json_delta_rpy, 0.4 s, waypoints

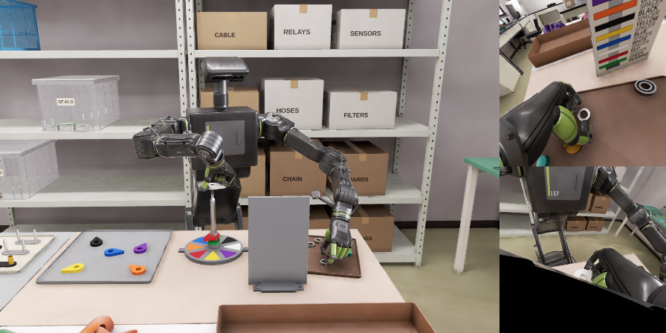R 451 -115 225, -29 -24 -92, -65 76 0, 24, tips 16 20 107, 17 73 107, 6 45 62, -10 42 56, -22 42 51. L 641 206 18, -7 -37 -93, -98 20 -1, 22, tips 17 -21 106, 17 -72 108, 6 -44 74, -10 -40 66, -22 -39 60. Base. Camera 1701 -311 642, -93 24 -26, 25 97 0

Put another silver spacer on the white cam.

{"right": {"position": {"x": -1.1, "y": 0.8, "z": -31.1}, "rotation": {"roll": 0.4, "pitch": 0.2, "yaw": 0.0}, "grip": 0.09, "thumb": {"thumb_x": 0.6, "thumb_y": 8.5, "thumb_z": -2.3}, "index": {"index_x": 1.1, "index_y": -9.0, "index_z": -3.0}, "middle": {"middle_x": 0.0, "middle_y": 0.0, "middle_z": -0.1}, "ring": {"ring_x": -0.2, "ring_y": 0.2, "ring_z": -0.1}, "little": {"little_x": 0.4, "little_y": 0.0, "little_z": -0.2}}, "left": {"thumb": {"thumb_x": -0.1, "thumb_y": 0.3, "thumb_z": 0.1}, "index": {"index_x": 0.6, "index_y": -0.4, "index_z": 0.5}, "middle": {"middle_x": 0.0, "middle_y": 0.3, "middle_z": -0.3}, "ring": {"ring_x": -0.1, "ring_y": -0.1, "ring_z": -0.4}, "little": {"little_x": 0.2, "little_y": -0.1, "little_z": -0.2}}, "base": {"forward": 0.0, "left": -0.1, "turn_left": 0.0}}
